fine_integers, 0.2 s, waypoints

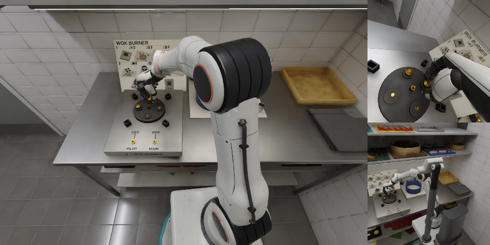R 662 274 103, 0 0 -100, 76 65 0, 36, tips 20 38 176, 34 94 178, 9 97 178, -14 58 86, -31 57 78. Base. Camera 16 150 711, 60 -6 -80, -10 -100 0
66185,27352,10329,-13215,-28494,49,3630,2041,3824,17607,3381,9439,17771,936,9730,17780,-1376,5807,8609,-3077,5654,7784,0,0,0

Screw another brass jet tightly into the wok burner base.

66187,27361,10553,-13168,-28536,17,3410,2070,3832,17608,3436,9550,17775,904,9468,17813,-1367,5625,9260,-2974,5540,8422,7,0,-2
